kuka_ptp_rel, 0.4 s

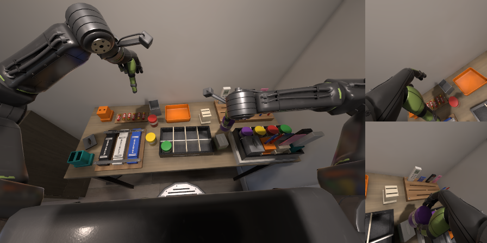R joints 93 50 -101 138 55 -106 127, 382 -221 198, 1 -1 -100, 75 -66 1, 44, tips 15 16 124, 24 75 125, 6 75 125, -10 42 56, -22 41 51. L joints 86 41 -66 113 61 -96 63, 502 147 326, 0 0 -100, -100 0 0, 96, tips 15 12 123, 23 -106 124, 6 -106 125, -10 -40 67, -21 -39 59. Torso joints 466. Base. Head -3 56. Camera 95 -5 623, 56 -3 -83, -6 -100 0

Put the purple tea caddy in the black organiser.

R: PTP_REL {A1 7.55, A2 -18.08, A3 -11.54, A4 4.49, A5 4.29, A6 3.80, A7 16.99}
R: GRIP(28.6)
R: SET_little({little_x -0.5, little_y 1.3, little_z -1.3})
L: PTP_REL {A1 0.18, A2 -0.12, A3 0.08, A4 -0.13, A5 0.14, A6 -0.17, A7 -0.06}
SET_torso({t1 -1.6})
